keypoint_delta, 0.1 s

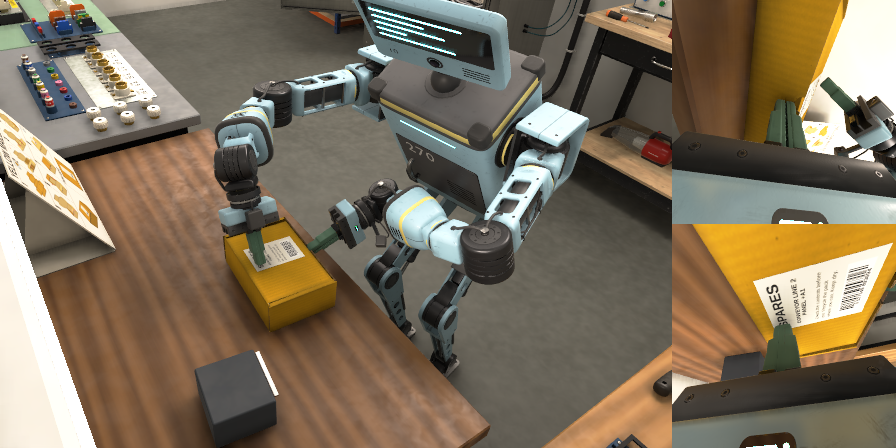R -122 789 841, 23 91 -35, 86 -1 51, 0. L -10 827 923, -80 37 -47, -31 -93 -20, 0. Base. Camera 1688, 3 63 77, 100 -5 0

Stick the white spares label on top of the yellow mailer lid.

R508514506498500498498500498 L500500500498496500501504502 B500500500
